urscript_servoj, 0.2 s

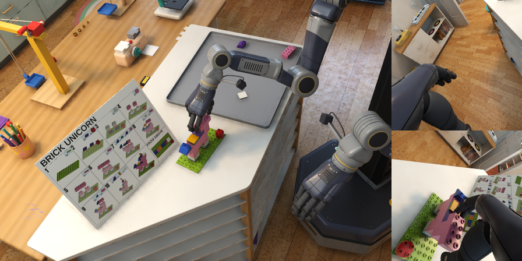R joints -17 39 39 86 -3 -85 -53, 587 -243 127, 7 -17 -98, 90 44 -1, 72, tips 14 3 124, 24 90 125, 6 90 125, -10 40 61, -22 39 56. L joints 46 52 -52 108 35 -98 26, 516 232 235, 0 0 -100, -100 0 0, 96, tips 15 12 123, 21 -106 124, 4 -106 125, -13 -107 122, -28 -104 102. Torso joints 574. Base. Camera 909 553 1139, -22 -59 -78, -86 49 -14
servoj([-0.3032, 0.6748, 0.6865, 1.5055, -0.0485, -1.4853, -0.9177]) # right
rq_move(64) # right
set_thumb([0.014, 0.003, 0.124]) # right
set_index([0.024, 0.090, 0.125]) # right
set_middle([0.006, 0.090, 0.125]) # right
set_ring([-0.010, 0.040, 0.061]) # right
set_little([-0.022, 0.039, 0.056]) # right
servoj([0.8022, 0.9112, -0.9071, 1.8780, 0.6029, -1.7134, 0.4554]) # left
rq_move(0) # left
set_thumb([0.015, 0.012, 0.123]) # left
set_index([0.021, -0.106, 0.124]) # left
set_middle([0.004, -0.106, 0.125]) # left
set_ring([-0.013, -0.107, 0.122]) # left
set_little([-0.028, -0.104, 0.102]) # left
set_torso([0.574])
set_base([0.000, 0.000, 0.0000])

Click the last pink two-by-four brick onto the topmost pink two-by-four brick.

servoj([-0.2973, 0.6977, 0.6760, 1.5181, -0.0597, -1.5179, -0.9130]) # right
rq_move(56) # right
set_thumb([0.015, 0.002, 0.124]) # right
set_index([0.024, 0.091, 0.125]) # right
set_middle([0.006, 0.092, 0.125]) # right
set_ring([-0.010, 0.040, 0.065]) # right
set_little([-0.021, 0.039, 0.059]) # right
servoj([0.8027, 0.9102, -0.9075, 1.8782, 0.6025, -1.7130, 0.4550]) # left
set_base([0.000, 0.000, 0.0003])
